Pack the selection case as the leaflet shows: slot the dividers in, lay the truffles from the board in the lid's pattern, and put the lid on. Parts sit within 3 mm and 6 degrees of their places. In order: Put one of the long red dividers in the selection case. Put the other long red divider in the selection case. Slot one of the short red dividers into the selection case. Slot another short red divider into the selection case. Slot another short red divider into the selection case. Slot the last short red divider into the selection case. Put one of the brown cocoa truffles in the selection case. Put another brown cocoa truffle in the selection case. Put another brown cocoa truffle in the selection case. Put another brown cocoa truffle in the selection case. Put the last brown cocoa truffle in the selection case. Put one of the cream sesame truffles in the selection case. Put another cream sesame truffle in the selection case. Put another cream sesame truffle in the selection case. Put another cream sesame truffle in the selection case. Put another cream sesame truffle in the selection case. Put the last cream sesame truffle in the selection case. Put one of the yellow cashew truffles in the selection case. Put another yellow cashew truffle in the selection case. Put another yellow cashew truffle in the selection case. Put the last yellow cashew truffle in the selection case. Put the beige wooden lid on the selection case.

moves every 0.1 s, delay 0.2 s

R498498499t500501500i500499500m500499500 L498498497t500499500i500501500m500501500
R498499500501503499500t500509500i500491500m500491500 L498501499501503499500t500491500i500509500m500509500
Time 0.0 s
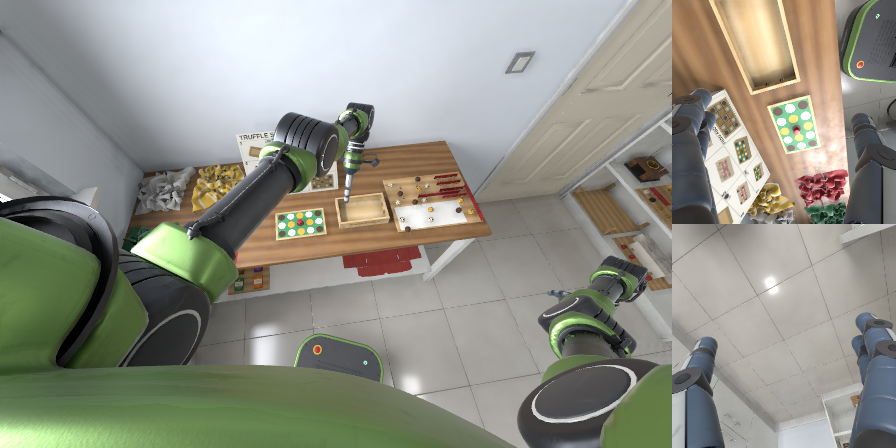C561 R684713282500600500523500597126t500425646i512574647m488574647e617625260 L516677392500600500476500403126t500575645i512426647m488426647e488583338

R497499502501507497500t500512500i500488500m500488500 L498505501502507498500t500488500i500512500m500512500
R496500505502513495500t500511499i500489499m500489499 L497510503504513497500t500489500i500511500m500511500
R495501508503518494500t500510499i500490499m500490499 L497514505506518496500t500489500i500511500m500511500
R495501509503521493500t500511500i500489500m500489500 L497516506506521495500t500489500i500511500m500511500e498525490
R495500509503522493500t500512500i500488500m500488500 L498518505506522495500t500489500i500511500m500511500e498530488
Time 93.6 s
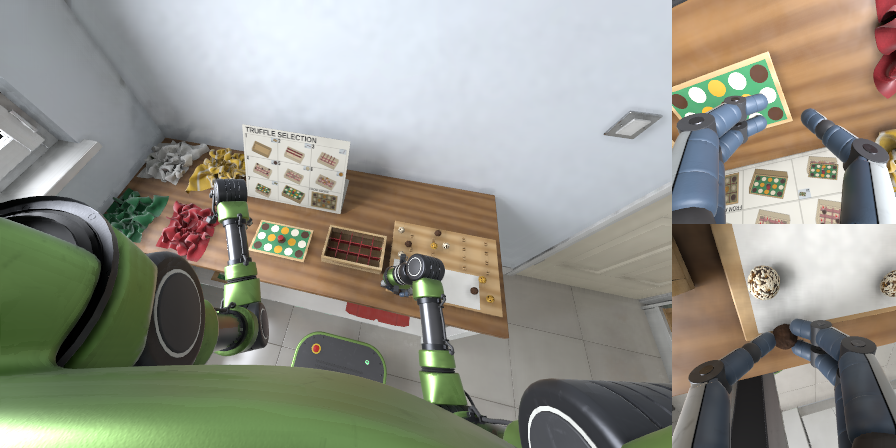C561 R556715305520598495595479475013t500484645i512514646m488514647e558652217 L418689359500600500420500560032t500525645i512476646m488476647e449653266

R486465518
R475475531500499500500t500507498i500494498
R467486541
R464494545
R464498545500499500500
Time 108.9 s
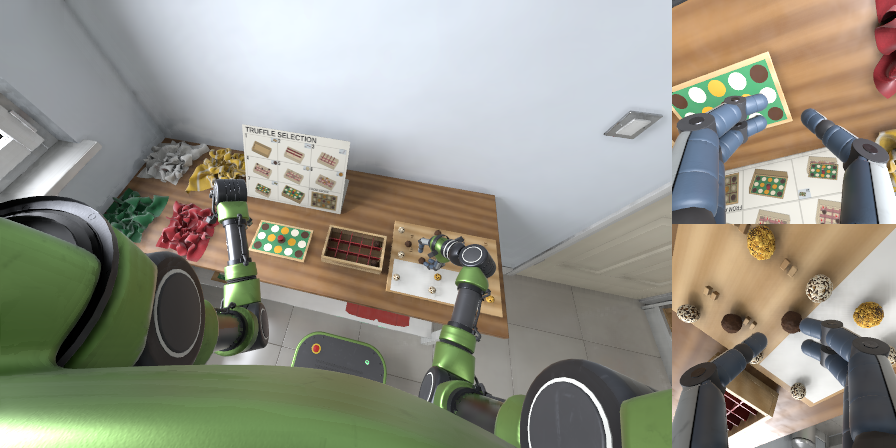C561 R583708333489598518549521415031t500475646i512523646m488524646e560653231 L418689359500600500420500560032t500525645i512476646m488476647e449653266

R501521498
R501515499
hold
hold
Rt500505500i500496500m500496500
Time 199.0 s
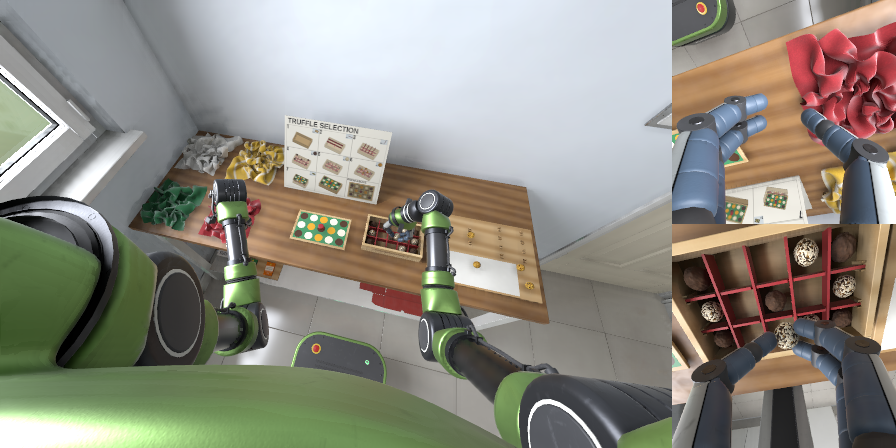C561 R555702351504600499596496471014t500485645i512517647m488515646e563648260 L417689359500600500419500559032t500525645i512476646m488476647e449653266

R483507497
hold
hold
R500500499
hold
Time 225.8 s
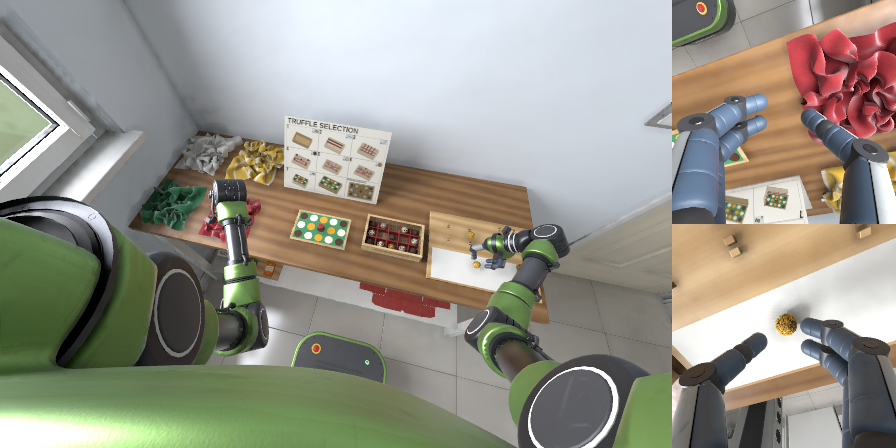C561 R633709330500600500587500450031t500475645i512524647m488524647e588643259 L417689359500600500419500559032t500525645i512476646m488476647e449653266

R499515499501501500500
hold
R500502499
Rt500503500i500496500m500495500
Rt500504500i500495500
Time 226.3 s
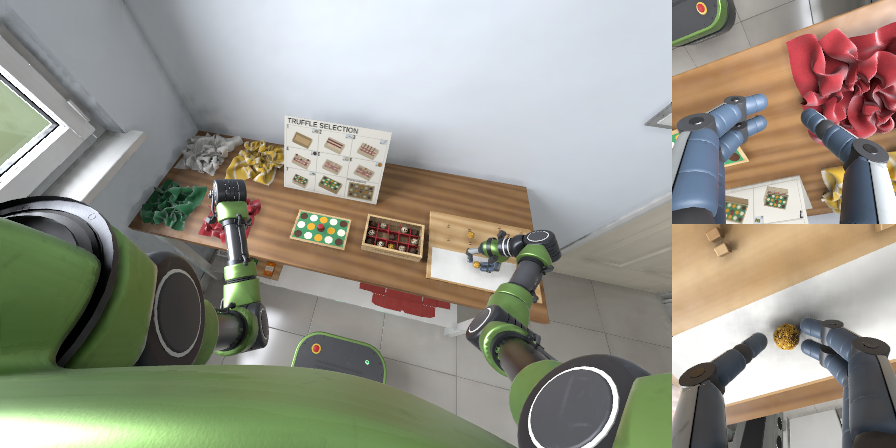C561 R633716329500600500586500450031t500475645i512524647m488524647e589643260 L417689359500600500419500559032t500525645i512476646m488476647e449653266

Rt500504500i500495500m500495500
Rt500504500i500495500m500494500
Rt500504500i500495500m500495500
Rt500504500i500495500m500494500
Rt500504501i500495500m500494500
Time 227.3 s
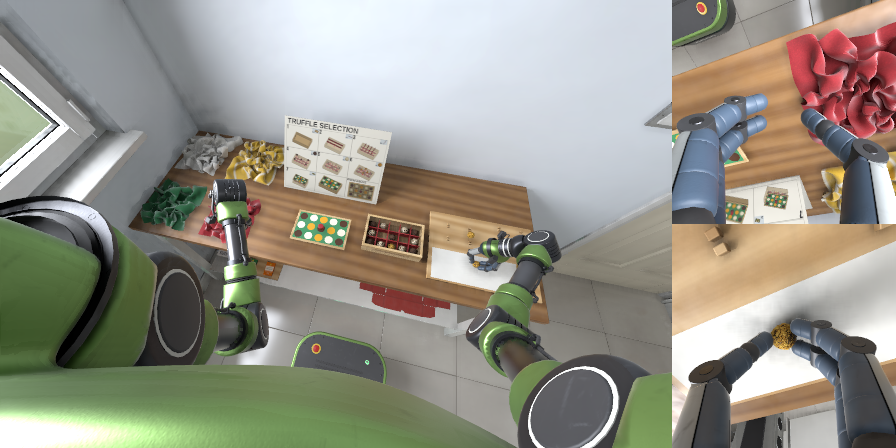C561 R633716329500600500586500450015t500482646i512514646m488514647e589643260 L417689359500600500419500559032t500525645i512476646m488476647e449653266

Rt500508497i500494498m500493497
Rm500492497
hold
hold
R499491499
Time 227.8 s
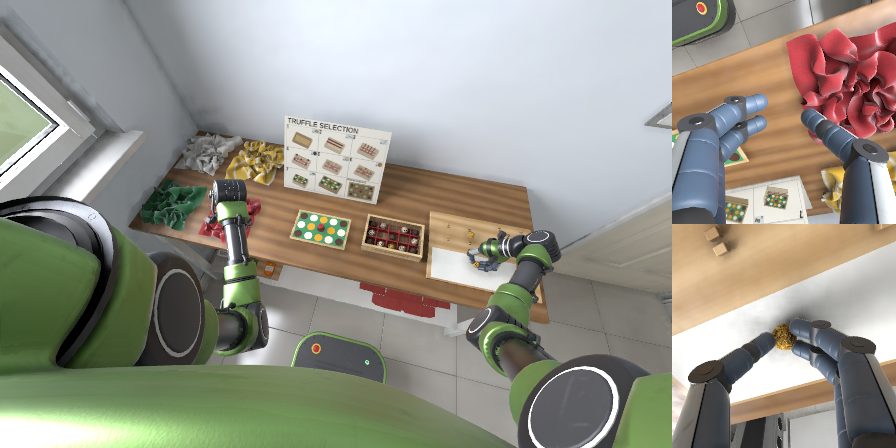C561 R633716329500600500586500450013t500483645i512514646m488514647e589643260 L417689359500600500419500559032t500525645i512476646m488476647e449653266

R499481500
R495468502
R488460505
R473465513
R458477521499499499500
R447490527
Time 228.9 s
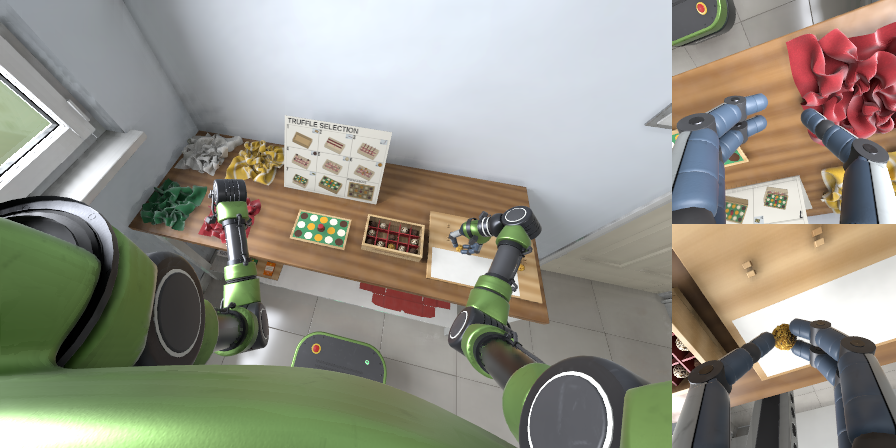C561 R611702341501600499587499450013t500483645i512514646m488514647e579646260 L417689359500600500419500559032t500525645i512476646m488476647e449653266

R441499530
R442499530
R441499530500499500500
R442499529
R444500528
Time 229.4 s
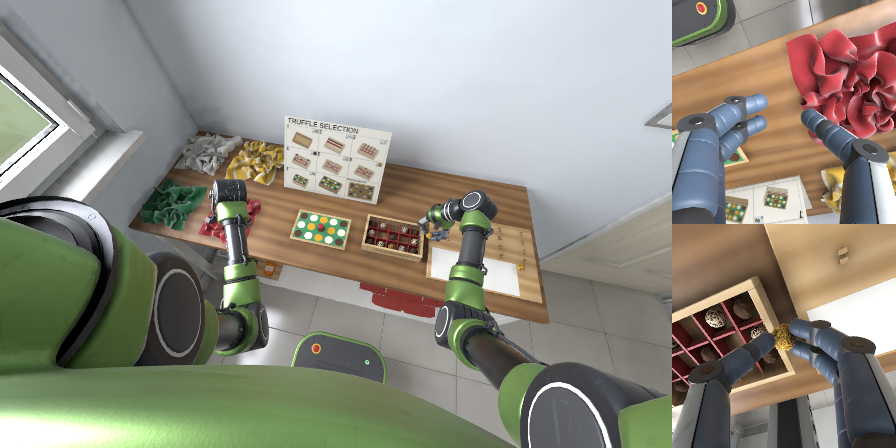C561 R587702354503600499587497450013t500483645i512514646m488514647e571645264 L417689359500600500419500559032t500525645i512476646m488476647e449653266

R448501526
R459505520501499500500
R472508513
R485507506
hold
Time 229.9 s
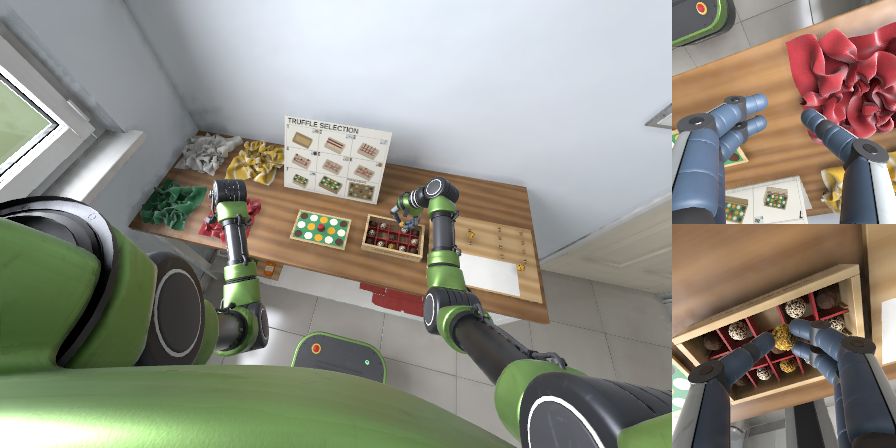C561 R566703365503600498587497451013t500483645i512514646m488514647e565642273 L417689359500600500419500559032t500525645i512476646m488476647e449653266

R499501500500500500500
R500500499
hold
hold
hold
hold
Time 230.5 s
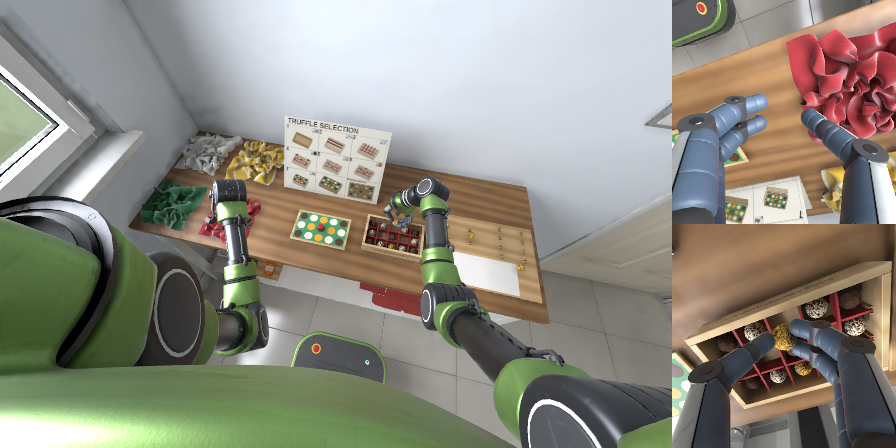C561 R560705368503600498587496452013t500483645i512514646m488514647e564641274 L417689359500600500419500559032t500525645i512476646m488476647e449653265

R501499498
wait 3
R501507499
R501514499
R501518499
R501516498t500505499i500496499m500494498
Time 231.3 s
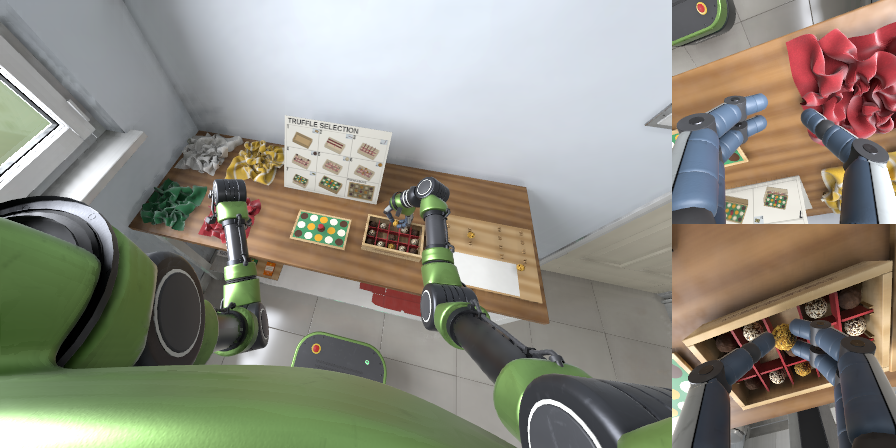C561 R561706367503600498587496452013t500483645i512514646m488514647e564641274 L417689359500600500419500559032t500525645i512476646m488476647e449653266

R501511498t500502499i500499499m500498499
Rt500499500i500501500m500501500
Rt500498500i500502500m500502500
Rt500497500i500503500m500503500
hold
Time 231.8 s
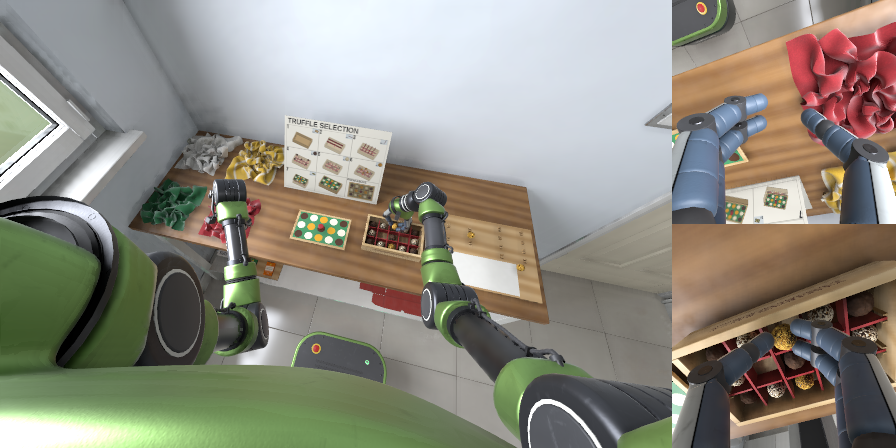C561 R561712367503600498588496452016t500482645i512515646m488515647e564641275 L417689359500600500419500559032t500525645i512476646m488476647e449653265

Rt500499500i500504500m500504500
hold
hold
R500499499
hold
hold
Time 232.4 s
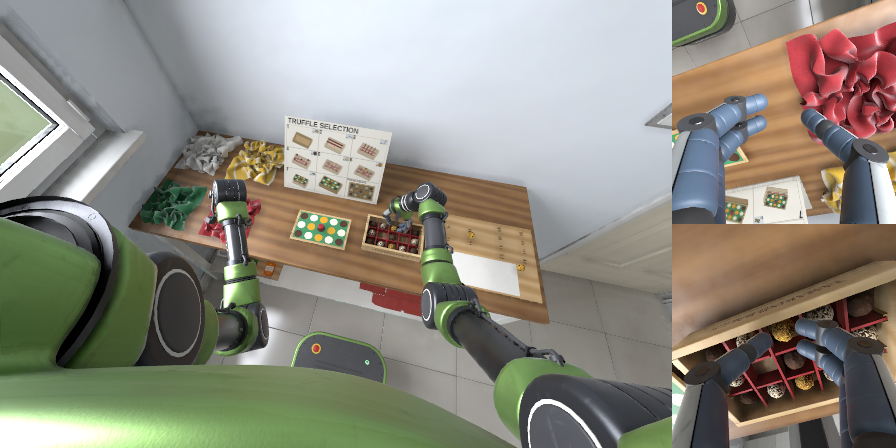C561 R561712367503600498587496452023t500480645i512520647m488520647e564641275 L417689359500600500419500559032t500525645i512476646m488476647e449653266

R500491499
R503483498500501500500t500496500i500504500m500504499
R515476494500503500500
R529474488500505500500m500503500
R545480483500508500500
R555489479501510501500
R560496477500511501500
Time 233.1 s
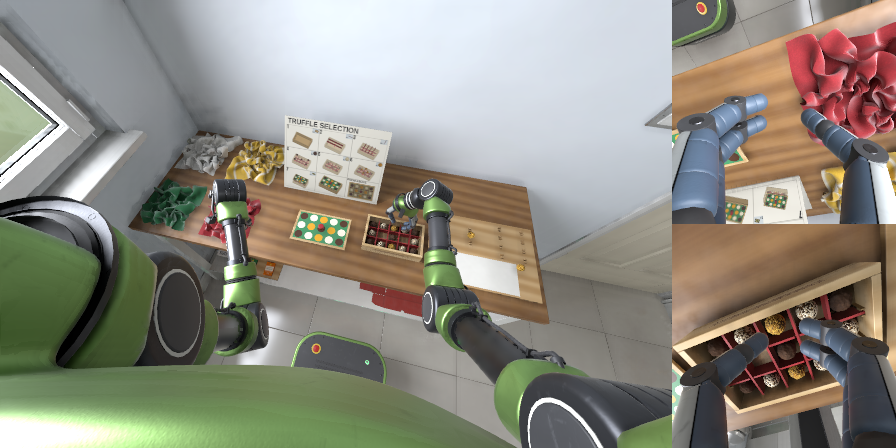C561 R565705366503600498586497449030t500476645i512523647m488523646e566642272 L417689359500600500419500559032t500525645i512476646m488476647e449653265

R562499476500511500500
R563500476500512500500
R563499476500512500500
R562499476500512500500
R562499476500511500500
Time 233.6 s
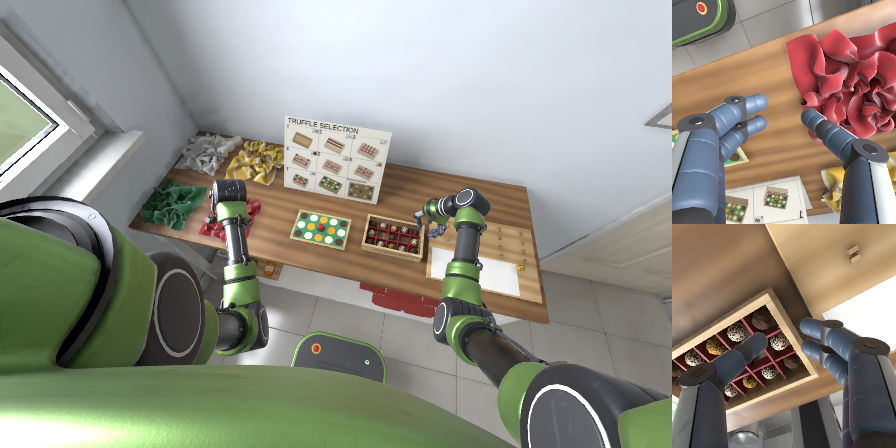C561 R589703357502600499577498437031t500476645i512523647m488524647e572645265 L417689359500600500419500559032t500525645i512476646m488476647e449653266

R562500476500511500500
R563499477501511500500
R562499477501511500500
R562499477500512500500
R562499476500512499500
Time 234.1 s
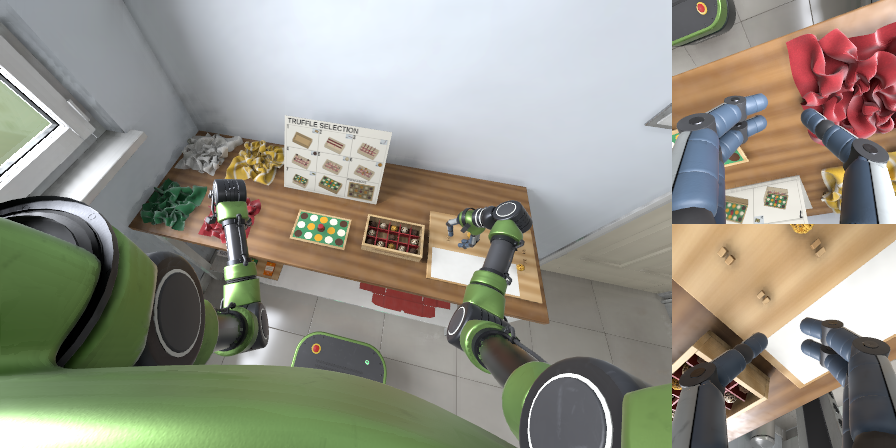C561 R615703347501600499566499425031t500476645i512523647m488524647e580645262 L417689359500600500419500559032t500525645i512476646m488476647e449653266

R562500476500512499500
R562499476500511499500
R562499476500511500500
R563499476501511500500
R562500476501512500500
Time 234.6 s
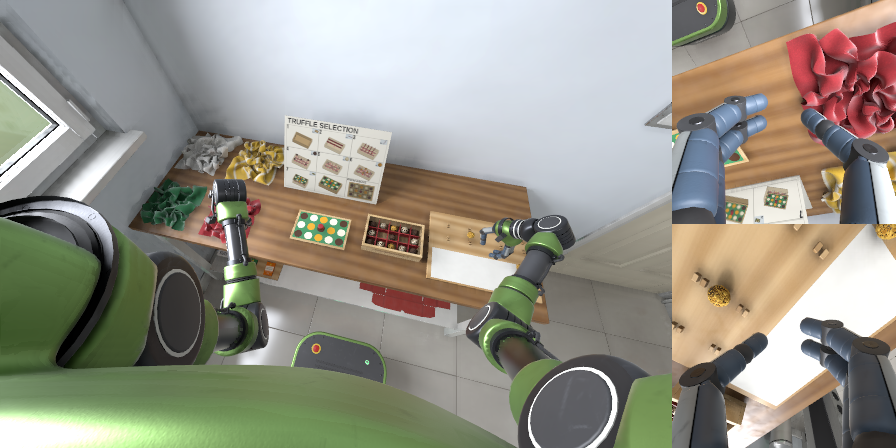C561 R641703338500600499552499415031t500476645i512523647m488524647e590642261 L417689359500600500419500559032t500525645i512476646m488476647e449653266

R559502477501511500500
R553506479500510499500
R538512485500507499500
R522516490
R509512495500502499500
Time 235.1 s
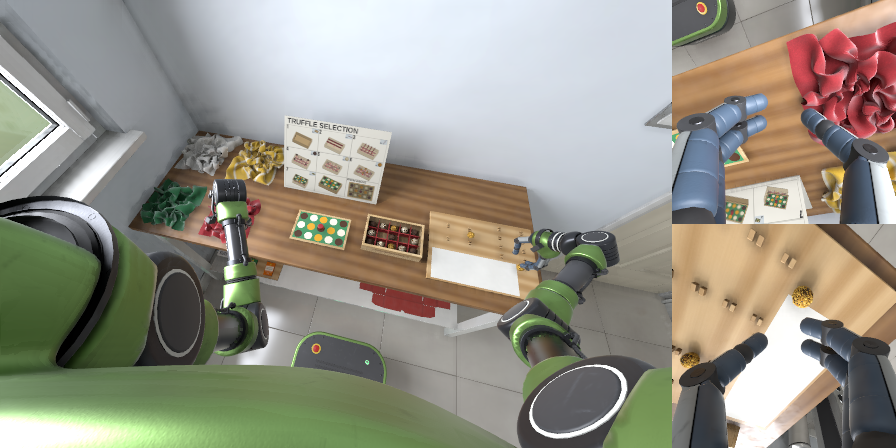C561 R667704329499600500538501407031t500476645i512523647m488524647e604634262 L417689359500600500419500559032t500525645i512476646m488476647e449653266

hold
R500501499
R499499499500500500500
hold
hold
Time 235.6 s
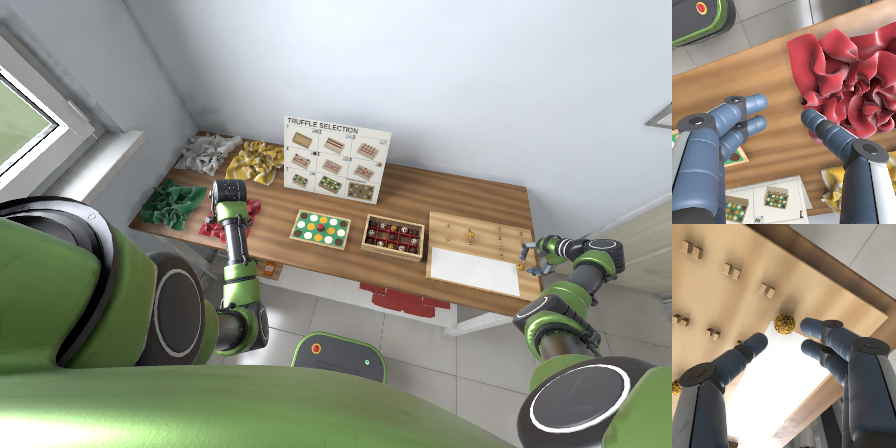C561 R673708326500600500534500406031t500476645i512523647m488524647e609631263 L417689359500600500419500559032t500525645i512476646m488476647e449653266

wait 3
R499498500
hold
hold
R498507500
R498516500
R498521500
R499521499
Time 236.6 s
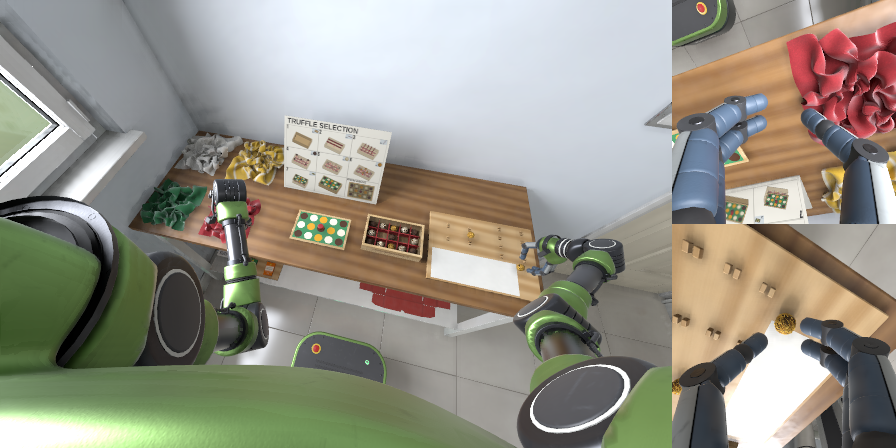C561 R673709327500600500534500406031t500476645i512523647m488524647e609630263 L417689359500600500419500559032t500525645i512476646m488476647e449653266

R498514499
R499507499
hold
Rt500503500i500496500m500496500
Rt500504500i500495500m500495500
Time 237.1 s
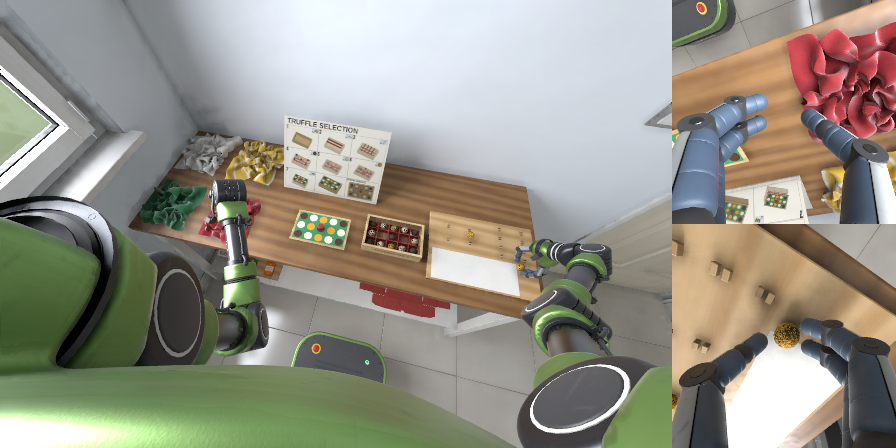C561 R672716327500600500534500406031t500476645i512523647m488524647e612627265 L417689359500600500419500559032t500525645i512476646m488476647e448653266

Ri500495500m500495500
Rt500504500i500495500m500495500
Rt500504500i500495500m500495500
Rt500504500i500495500m500495500
Rt500499500i500498500m500495500
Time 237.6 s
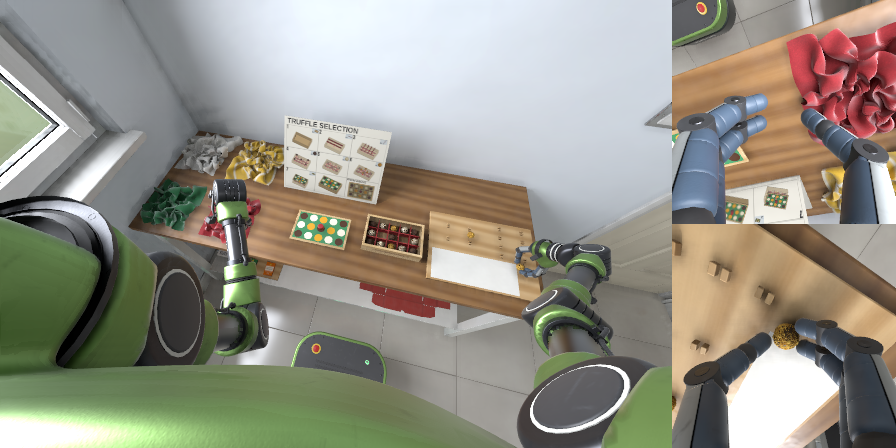C561 R673716327500600500534500406021t500480645i512518647m488518647e612627265 L417689359500600500419500559032t500525645i512476646m488476647e449653266

Rt500502499i500498499m500498499
Rt500506498i500496498m500497498
Rt500510497i500494498m500495498
Rt500508497m500495498
Ri500493498
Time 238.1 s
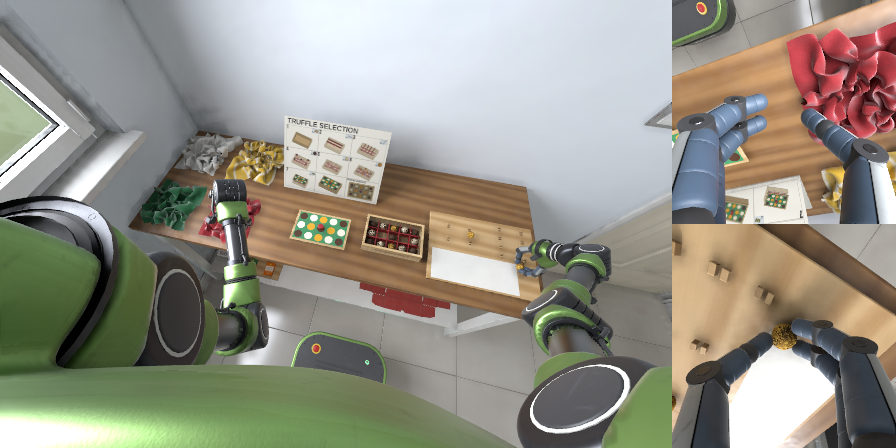C561 R673716327500600500534500406016t500481645i512515646m488515647e612627265 L417689359500600500419500559032t500525645i512476646m488476647e449653266

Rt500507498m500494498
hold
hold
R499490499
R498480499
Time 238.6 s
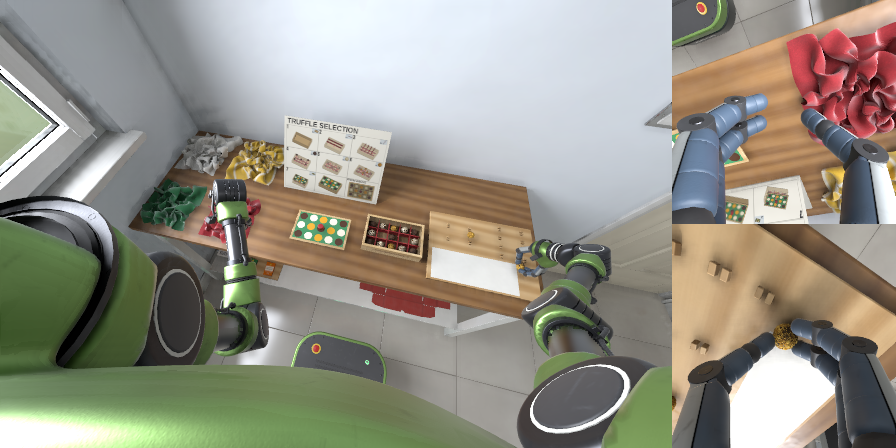C561 R673716327500600500534500406014t500483645i512515647m488514646e612627265 L417689359500600500419500559032t500525645i512476646m488476647e449653266

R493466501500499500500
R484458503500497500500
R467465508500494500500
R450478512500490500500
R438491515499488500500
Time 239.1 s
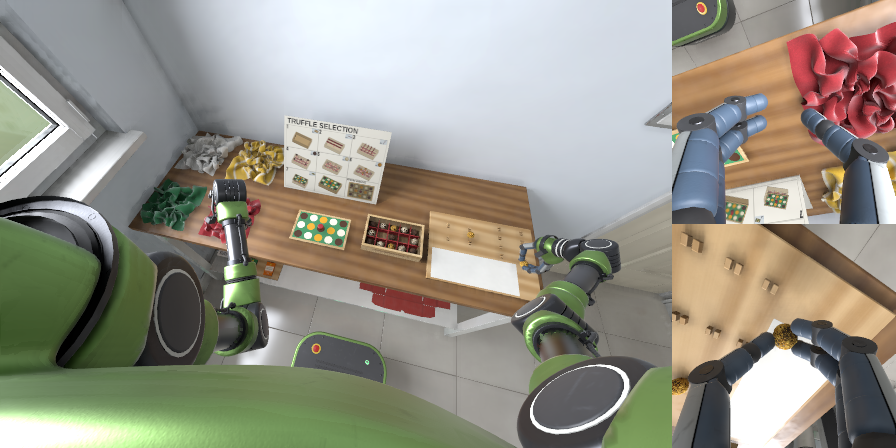C561 R671707327500600500535500406014t500483645i512515647m488514646e607632263 L417689359500600500419500559032t500525645i512476646m488476647e448653266

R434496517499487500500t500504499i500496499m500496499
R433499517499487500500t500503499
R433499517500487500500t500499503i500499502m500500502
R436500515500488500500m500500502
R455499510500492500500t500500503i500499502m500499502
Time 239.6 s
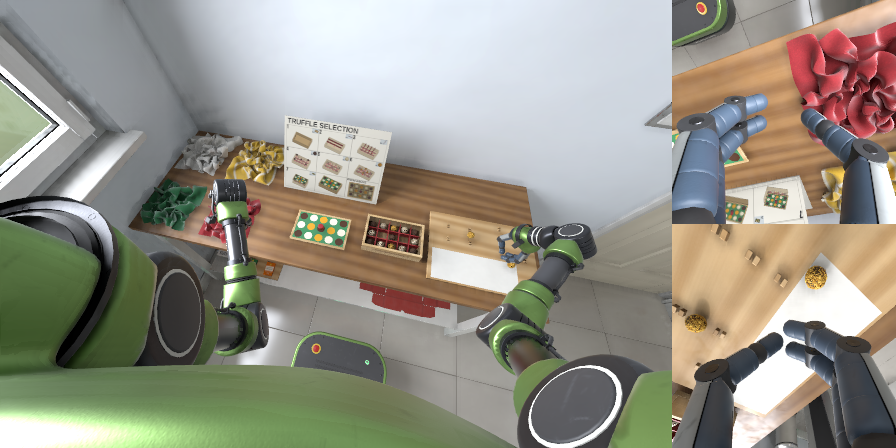C561 R648702334501600499550499413000t500491642i512508644m488508644e592641260 L417689359500600500419500559032t500525645i512476646m488476647e449653266

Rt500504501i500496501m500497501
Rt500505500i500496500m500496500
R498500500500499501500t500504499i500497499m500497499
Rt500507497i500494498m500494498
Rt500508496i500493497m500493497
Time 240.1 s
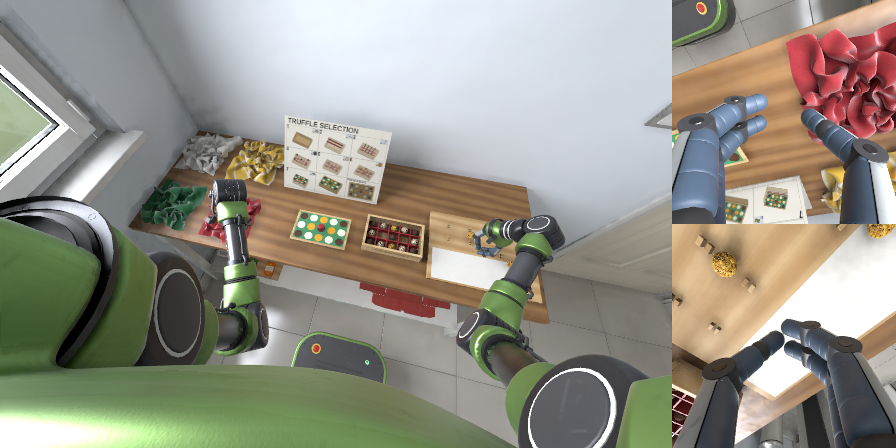C561 R631702338502600499559498419000t500493646i512505647m488506647e584645258 L417689359500600500419500559032t500525645i512476646m488476647e449653266

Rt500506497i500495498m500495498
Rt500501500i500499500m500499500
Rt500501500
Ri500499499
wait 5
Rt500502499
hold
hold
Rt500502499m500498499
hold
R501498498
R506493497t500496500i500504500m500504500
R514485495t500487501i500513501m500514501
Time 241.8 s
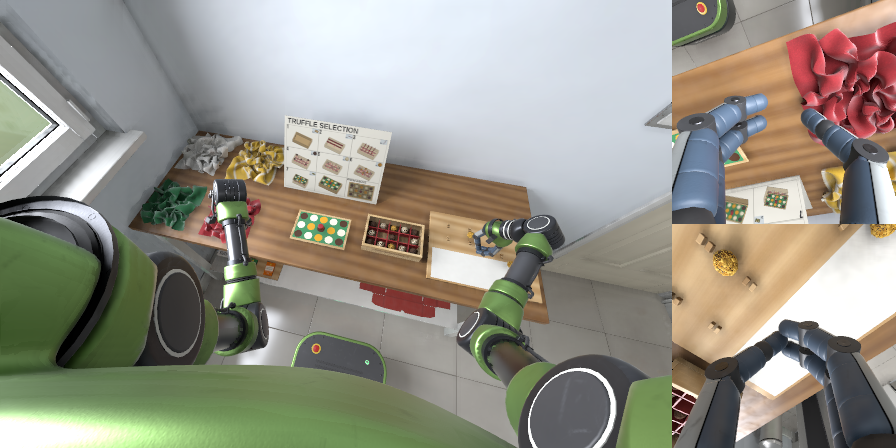C561 R631702338501600499559499419000t500495645i512504646m488504646e584645259 L417689359500600500419500559032t500525645i512476646m488476647e449653266

R526474492t500482500i500518500m500518500
R535465489t500485500i500516500m500516500
R541459488m500509500
R541458488501500501500
R535465489
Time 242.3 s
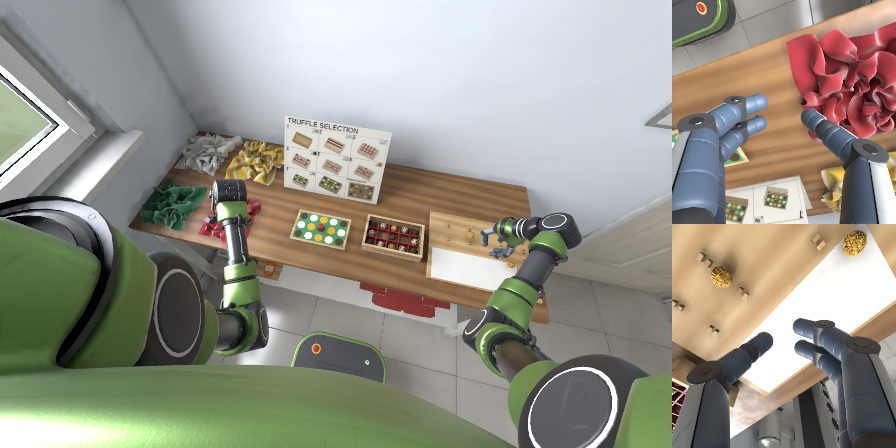C561 R638695336501600499559499419023t500479645i512519646m488519646e588643259 L417689359500600500419500559032t500525645i512476646m488476647e449653266

R525474491
R514485495
R506492497
hold
hold
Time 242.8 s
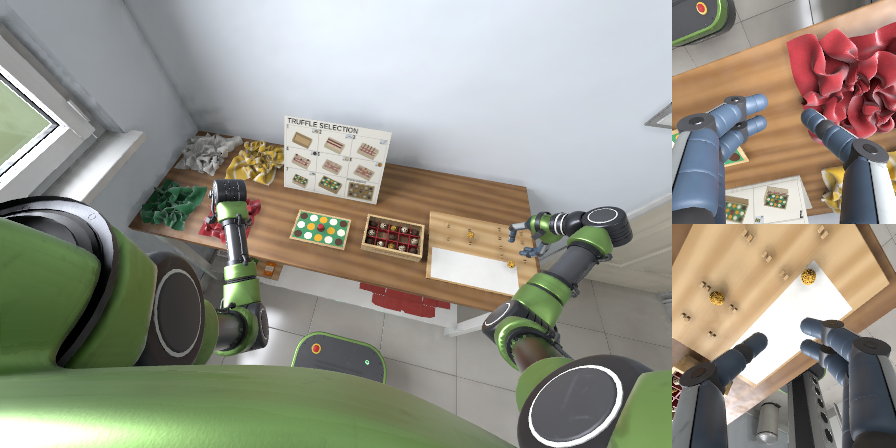C561 R651682332500600500559500419031t500475645i512524646m488523647e597638262 L417689359500600500419500559032t500525645i512476646m488476647e449653266

hold
R503507499
R508517498500501500500
R515531496
R521543494
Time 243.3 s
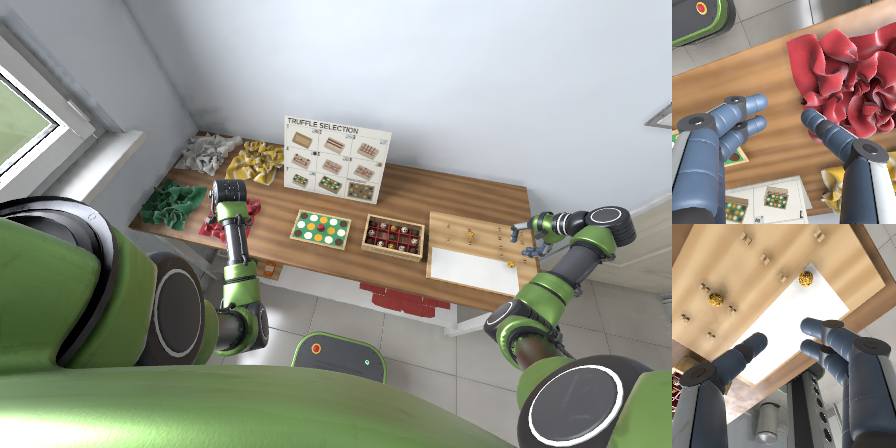C561 R652683332500600500559500419031t500475645i512524646m488523647e597638262 L417689359500600500419500559032t500525645i512476646m488476647e449653266

R525550493500501499500
R526552493500502499500
R522544494
R516532495
R509518496
